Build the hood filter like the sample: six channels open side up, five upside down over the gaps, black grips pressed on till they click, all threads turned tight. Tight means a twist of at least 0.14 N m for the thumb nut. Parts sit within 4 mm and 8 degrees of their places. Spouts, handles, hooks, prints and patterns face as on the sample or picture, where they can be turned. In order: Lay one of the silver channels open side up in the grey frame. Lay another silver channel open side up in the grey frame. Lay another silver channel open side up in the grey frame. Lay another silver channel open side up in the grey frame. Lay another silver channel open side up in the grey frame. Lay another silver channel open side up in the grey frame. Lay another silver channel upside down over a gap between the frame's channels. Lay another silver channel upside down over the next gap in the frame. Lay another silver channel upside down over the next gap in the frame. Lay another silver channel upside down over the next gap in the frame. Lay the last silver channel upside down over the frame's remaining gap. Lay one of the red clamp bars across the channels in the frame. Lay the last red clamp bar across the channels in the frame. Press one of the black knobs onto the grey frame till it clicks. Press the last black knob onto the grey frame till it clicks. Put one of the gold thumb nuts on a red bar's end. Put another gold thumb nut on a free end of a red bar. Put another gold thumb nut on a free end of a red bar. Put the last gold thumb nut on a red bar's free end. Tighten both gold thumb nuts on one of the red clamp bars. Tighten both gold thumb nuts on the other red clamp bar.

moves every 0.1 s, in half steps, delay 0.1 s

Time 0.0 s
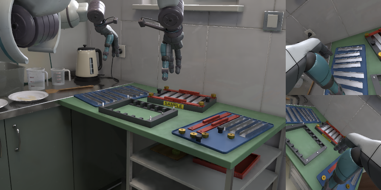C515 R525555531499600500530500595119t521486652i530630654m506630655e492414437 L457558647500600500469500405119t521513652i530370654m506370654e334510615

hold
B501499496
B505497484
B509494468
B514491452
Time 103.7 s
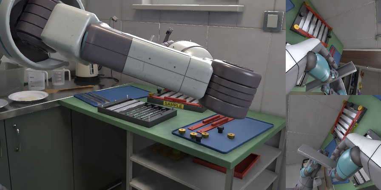C515 R501551583432502573559561553025t522536653i530580654m506581654e550541418 L505544595571501429447435446006t521457653i528431655m506428655e339530638

R516498483 L489500511
R521498478501496496500 L482500517500502500500
R519498480504490491500 L478500519504502501500
R514498492510484483500 L475498523509504504500
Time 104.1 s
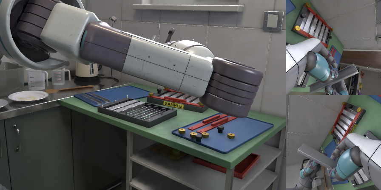C515 R503551580432502573559560554025t522536653i530580654m506581654e549538415 L503544597571501429446435446007t521456653i529428655m506428655e337529638

R507498504512480476500 L472498526512506505500
R501500512513476471500 L473496528515508508500
R498498515514474469500e512472521 L471496529519510509500
R497498513515474471500 L470494527524512510500
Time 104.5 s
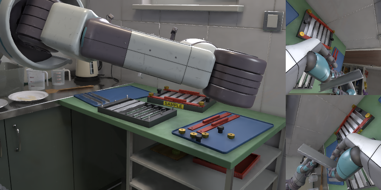C515 R505551580423508564559547566025t522536653i530580654m506581654e551533415 L497544602568509427447438443007t521456653i529428655m506428655e332526637

R497496511515476471500 L470494527525512509500
R497498511513476471500 L472496526526512511500
R497496511514474469500 L472496525524512512500
R497496511514474469500 L472496525524512510500e489476499
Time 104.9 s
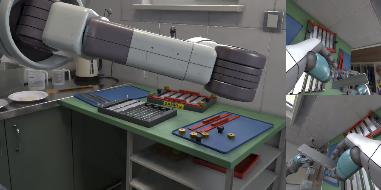C515 R504551582416519551554528579025t522536653i530580654m506581654e552532420 L491544607561526425446444437007t521456653i529428655m506428655e328522637

R497498511515474471500 L472496525524510510500
R497496513515474471500 L470504527525510509500
R495496512515474471500 L472516526526512511500
R495496512515476471500 L472528526524512512500
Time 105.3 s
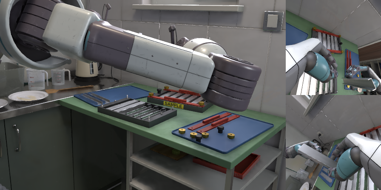C515 R503550584413532538543509590025t522536653i530580654m506581654e552539425 L485544612553542426445451433007t521456653i529428655m506428655e326518636

R496496514513476471500 L473532524524512512500
R496496514513474471500 L472538525524512510500
R493496512515474471500e503508541 L472540525524512510500
R493496510515474471500 L472544525524510510500
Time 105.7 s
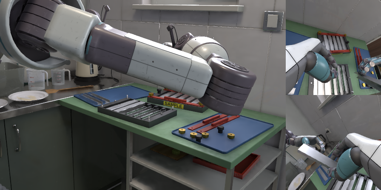C515 R502550586415546527527493596025t522536653i530580654m506581654e552543433 L478551618543558431442458430007t521456653i529428655m506428655e324517636

R494496510513476471500 L471542523525510509500
R493496512513476471500 L471544523526512511500
R493496512515476471500 L471544523524512512500
R493500512515474471500 L473544522524512512500e491496498
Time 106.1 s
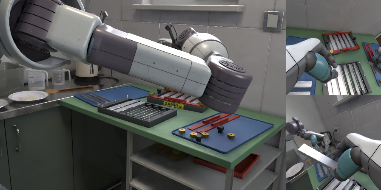C515 R501550588424562517504479598025t522536653i530580654m506581654e552545443 L471561624531574440439467428007t521456653i529428655m506428655e322518635

R494510510513474471500 L473544522524510510500e493494498
R493526510513474471500 L473542522525510509500
R493546510513476471500 L471544523526510511500
R491560511515476471500e494516529 L471544523524512512500
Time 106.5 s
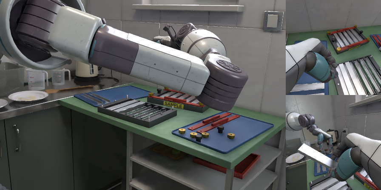C515 R500553589433574512484471594025t522536653i530580654m506581654e552546449 L466570628523583450436474428007t521456653i529428655m506428655e320517634

R492564508515476471500e495514526 L471546523524512510500
R492562508513474471500 L471546523524512510500
R492564508512474470500 L471546523524510512500
R491562511514474469500 L473542522526510511500
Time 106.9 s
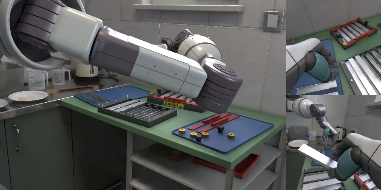C515 R499566591447585509462467587025t522536653i530580654m506581654e551549454 L459579633513592463432481429007t521456653i529428655m506428655e318518634

R492566508515476471500 L472546520525512509500
R491566507513476471500e493510521 L470546521524512510500
R491564507513476471500 L470546521524510510500
R492562508513476471500 L472544520524510510500
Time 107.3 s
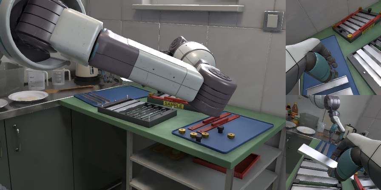C515 R498579593464593510442469575025t522536653i530580654m506581654e549553459 L453589638503598478428487432007t521456653i529428655m506428655e317520633

R490568507513476471500 L476548517521510509500
R493566506510480476500 L482544516517508508500e498506499
R497566503506488486500 L487540512512506505500e500502500
R500558500 L491534507507502504500
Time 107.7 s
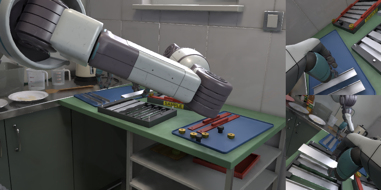C515 R497593595480597515425475562025t522536653i530580654m506581654e547556463 L448598643496600492424492436007t521456653i529428655m506428655e316521632

R499548498 L496528501
R500524500 L500518500
R500512500 L500508500
hold
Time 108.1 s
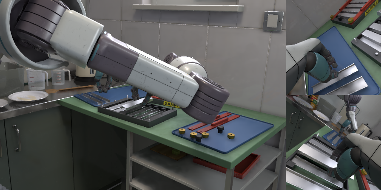C515 R497602595482597515423476560025t522536653i530580654m506581654e545560463 L447603643494600496423493436007t521456653i529428655m506428655e316522632

hold
R500498500
hold
hold
R499504498502500499500 L500510500
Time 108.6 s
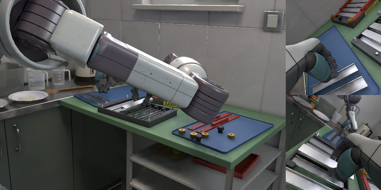C515 R497602595482597515424476560025t522536653i530580654m506581654e545560463 L447604643494600496423493436007t521456653i529428655m506428655e316522632

R499508498506500498500 L500526500
R499514498 L500536500500502500500
R499516498e500502494 L501532498
R498514499 L501524498
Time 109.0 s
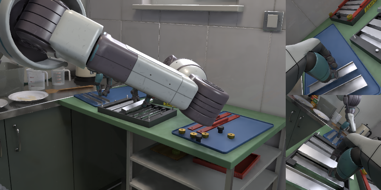C515 R497604595482597518423475559025t522536653i530580654m506581654e545562462 L447609644494600496423493437007t521456653i529428655m506428655e317524632

R497508497 L502520499
R499508498499500502500 L500512500
R500514500495500505500
R501514502495500505500
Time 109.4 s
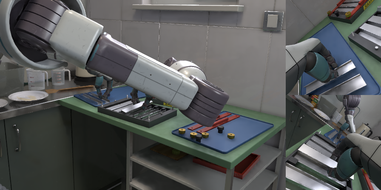C515 R497606594481597517424475560025t522536653i530580654m506581654e545562461 L447612643494600496423493437007t521456653i529428655m506428655e318525633

R499508504497500503500
hold
hold
hold
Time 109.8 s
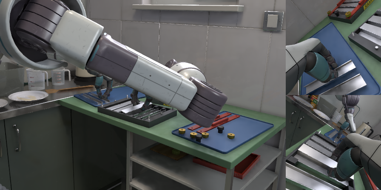C515 R497608595479597515424475560025t522536653i530580654m506581654e544563463 L447612643494600496423493437007t521456653i529428655m506428655e318525633

hold
Rt500508498m500497500 Lt500499500i500502500m500501500
Rt500504499i500498499m500499500 Lt500495500i500506500m500505500
Rt500499500i500501500m500500499 Li500507500
Rm500501499 Lt500495500m500506500
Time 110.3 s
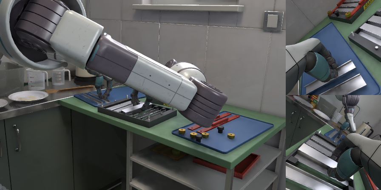C515 R497608595480597515424475560025t522535653i530581654m506581654e544563463 L447612643494600496423493437002t521453653i529431655m506431655e318525633

Rt500499500i500501500 Lt501498499i500503498m500501499
Rt500499500i500501500m500502500 Lt501491497i500507497m500502498
Rt500498500i500502500m500502500 Lt502484494i500510495m500503497
Lt502482493i500511495m500505497
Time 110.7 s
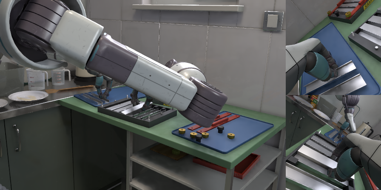C515 R497608595480597515424475560029t522534653i530582654m506583653e544563463 L447612643494600496423493437000t521452653i530434655m506433654e318525632

Li500512496
R500486500t500499500i500501500m500501501 L500488500
R500466500t500499500 L500472500i499512496m501506498
R500438500499502502500i500501500 L500454500
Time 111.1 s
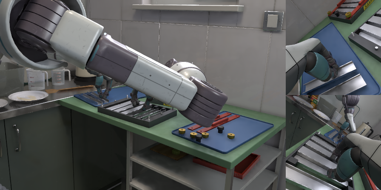C515 R497606595479597515424475560032t522532653i530584654m506584654e544563463 L447611643494600496423493437000t521451653i531435655m506433654e318525632

R499420498497504505500t500499500e515464502 L499442498
R503408497493510510500e518460499 L505432496497498497500
R509406493489516520500e517464493 L509426493493496496500
R510408493487520527500e513472488 L513426488486494496500
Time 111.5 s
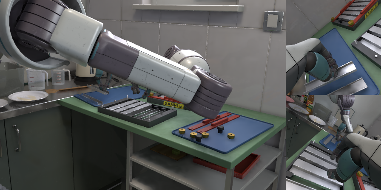C515 R497590594476596513428473565033t521531653i530584654m506585654e547556463 L448599643496600495423494436000t521451653i530435655m506433654e316522632

R512404492485524529500i500501500e512470484 L521422486481492493500
R510406491483524530500e512472484 L528426480477490492500
R510408491483524530500e514470482 L531426479475488491500
R510408491485524529500 L531426477472488489500
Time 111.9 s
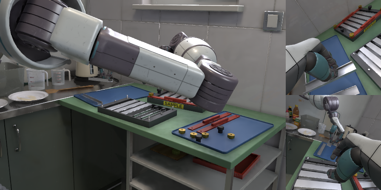C515 R498571592459591508446469578034t521531653i530585654m506585654e550550460 L452583639502598482427489433000t521451653i530435655m506433654e316518633

R510408491485524529500 L531424477473488487500e509484504
R510420491485524529500 L530426475472488489500e510482506
R512438490485524529500 L533426476472488489500e514486506
R511468489483524530500 L533428476472486489500e510488506
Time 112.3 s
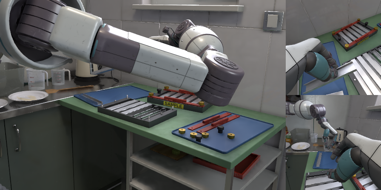C515 R500553590443582507466469589034t521531653i530585654m506585654e552544456 L459568633512593464432481429000t521451653i530435655m506433654e318515634

R509488489483524530500 L533426476471486487500
R509502489485524529500 L530430475471488487500
R507506490485524529500 L530432475472488489500
R509504489485524529500 L530438475474488489500
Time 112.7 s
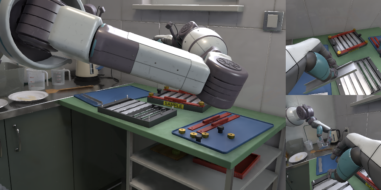C515 R501550588429570509487475596034t521531653i530585654m506585654e552544449 L466553628523583449436473428000t521451653i530435655m506433654e320513635

R509504489485524529500 L532444474474488489500
R509506487485524529500 L532466474471488487500
R509504487485524529500e501492458 L532484474471486487500
R509506487483524528500e501490458 L530502475471486487500e504508501
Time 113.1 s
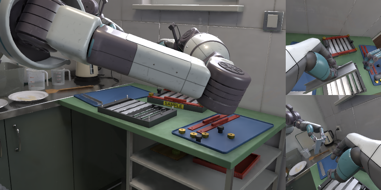C515 R503550586418555515508485599034t521531653i530585654m506585654e552545441 L473543622535569437440464428000t521451653i530435655m506433654e323513636

R507504488485524527500e499490459 L530506475472488489500
R507504488485524529500 L530504475474488489500
R507506488485524529500 L532506472472488489500
R509504487483524530500 L532506472471486487500
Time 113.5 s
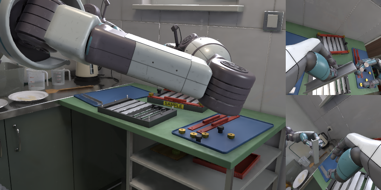C515 R504551584412540524526500597034t521531653i530585654m506585654e552544433 L480543617545554429444456430000t521451653i530435655m506433654e324515636

R506502486485524527500 L532506472471486487500
R506504486485524527500 L532504472473486487500
R504504486485524527500 L531504471473488487500
R504504486483524530500 L532506472474488489500
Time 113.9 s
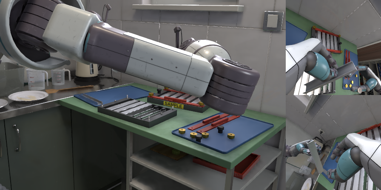C515 R505551582410526535540517590034t521531653i530585654m506585654e551541425 L487543611556535425446447435000t521451653i530435655m506433654e326519636

R504504486483524530500e502464468 L532506472472486489500
R504504486485524527500 L531506471472486489500
R506502486485524527500 L531506469471488487500e515516502
R504502486485524527500 L533504470476488488500
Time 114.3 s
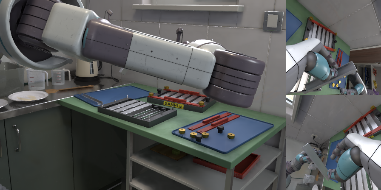C515 R506551579414511550550538578034t521531653i530585654m506585654e551533417 L495544604566513426446439442000t521451653i530435655m506433654e330524637

R504502486483524530500 L533504470479490491500
R504504486483524530500 L533504468484492494500
R503502487483524528500 L531502471490494494500
R503502489486520523500 L526500474
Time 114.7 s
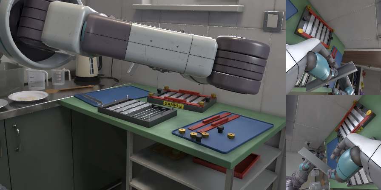C515 R507551577421502561552554566034t521531653i530585654m506585654e551526414 L501544599570502429447435446000t521451653i530435655m506433654e334527638

R502502491489516520500 L521500478
R501502496493510512500 L513500488498500501500t503483494m500506497
hold
hold
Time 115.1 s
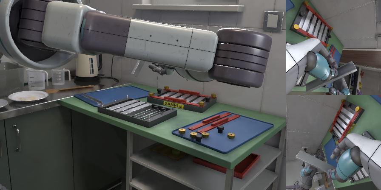C515 R508551576427498569552564557034t521531653i530585654m506585654e551522411 L505544595571500429446435446000t521451653i530435655m506433654e339529638

R500500500500500500500
hold
R498500501500502500500
R491500505499506496500
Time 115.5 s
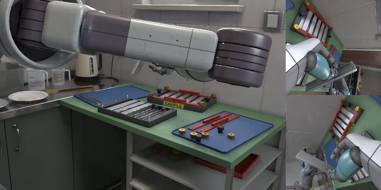C515 R508551576427498569552564557034t521531653i530585654m506585654e551522411 L505544595571500429446435446000t521451653i530435655m506433654e339529638

R482498511498510492500
R479496514499512488500
R482496516500512492500
R484498517
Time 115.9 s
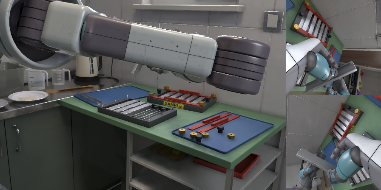C515 R505551579432503573559562552034t521531653i530585654m506585654e551526413 L505544595571500429446435446000t521451653i530435655m506433654e339529638

R485500519
R485500519
R487502514 L500500500
R491502511
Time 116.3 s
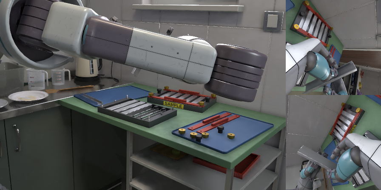C515 R502551582434503575560561551034t521531653i530585654m506585654e551531417 L505544595571500429446435446000t521451653i530435655m506433654e339529638

hold
R499500502
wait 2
Rt500501500i500499500m500498500
Rt500504500i500496500m500495500
hold
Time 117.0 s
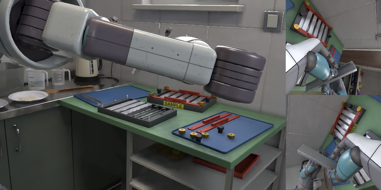C515 R501551583434503575560561551033t521531653i530585654m506585654e552532419 L505544595571500429446435446000t521451653i530435655m506433654e339529638

Rt500504500i500496500m500496500
Rt500499500i500501500m499500500
Rt500503499i500499500m500499499
Rt501507498i500497499m500498499
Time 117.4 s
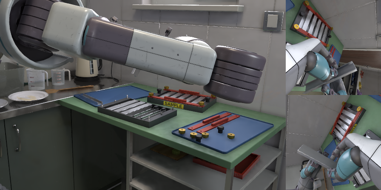C515 R501551583434503575560561551028t521533653i530582654m506581655e552532419 L505544595571500429446435446000t521451653i530435655m506433654e339529638

Rt501510498i500495499m500497499
hold
Ri500496499m500496499
Rt501509498m501495499
hold
Ri500496499
hold
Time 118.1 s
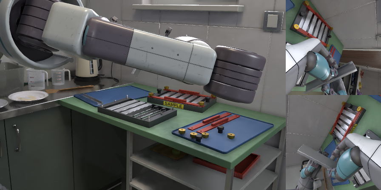C515 R501551583434503575560561551025t522535653i530580654m506580655e552532419 L505544595571500429446435446000t521451653i530435655m506433654e339529638

hold
Re496518499
Re493532498
Re491538498
Re491536496
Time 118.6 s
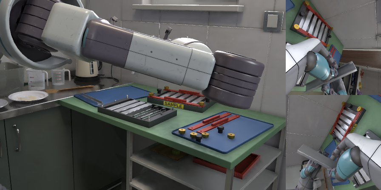C515 R501551583434503575560561551025t522535653i530580654m506580655e551535419 L505544595571500429446435446000t521451653i530435655m506433654e339529638

Re489538499
Re491532498
R500502500500500500500
hold
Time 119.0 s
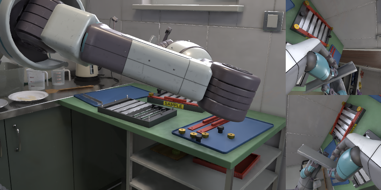C515 R501551583434503575560561551025t522535653i530580654m506580655e549542418 L505544595571500429446435446000t521451653i530435655m506433654e339530638

R500500500
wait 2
Lt501491498i499506498m500503499
Lt499500500i500501500m500501500
Lt500501500i500499500m500499500
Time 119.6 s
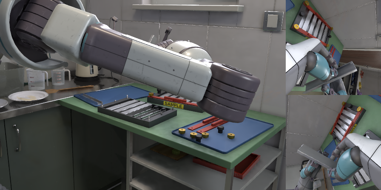C515 R501551583434503575560561551025t522535653i530580654m506580655e549543418 L505544595571500429446435446000t521452653i530435655m506433655e339530638

hold
Lt500500499i500499499m500499499
Lt500501500i500499500m500499500
Lt500503500i500497500m500497500
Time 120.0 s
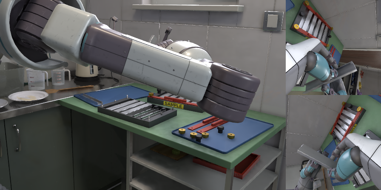C515 R501551583434503575560561551025t522535653i530580654m506580655e549543418 L505544595571500429446435446001t521453653i530433655m506431654e339530638

Li500497500m500497500
Lt500501500i500498500
hold
R505500495 L497500503
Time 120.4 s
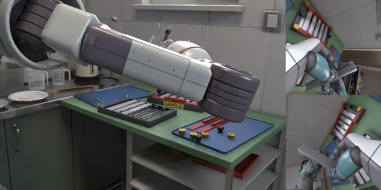C515 R501551583434503575560561551025t522535653i530580654m506580655e549543418 L505544595571500429446435446006t521456653i530430655m506428654e339530638

R514498484 L490500509e487488499
R521498478501498498500 L482500516502500499500i500498500
R521496478504492491500 L478498519504502501500
R515500487508486483500 L473500522507504504500
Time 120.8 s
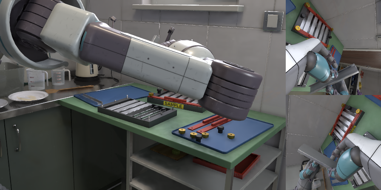C515 R504550580433503574561560552025t522535653i530580654m506580655e549540415 L502544597571501429446435446006t521455653i530429655m506428654e337528638

R510498499512480476500 L472498526512506505500
R506500507513476473500 L470498525516508506500
R505496509513474471500 L467496524521510509500
R505496509513474471500 L465494522524510510500
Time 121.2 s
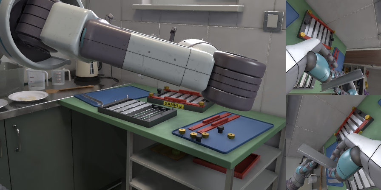C515 R505551579424509564561546565025t522535653i530580654m506580655e550535413 L496544602567510427446438443007t521455653i530428655m506428654e331525637

R504496507515474471500 L465494522524510512500
R502498508515474471500 L467494522524512512500
R502496508514474469500 L467494522524512510500
R502496508512474470500 L467498522524512510500e482476497
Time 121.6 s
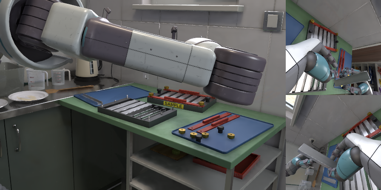C515 R506550580417520552555527579025t522535653i530580654m506580655e551533417 L489543606560527425446444437007t521455653i530428655m506428654e327521636

R502496508513474471500 L465498522524512510500
R500496508515474471500 L466502520524512512500
R500498508515474471500 L466512520526512511500
R500496508515474471500 L467524522526512511500
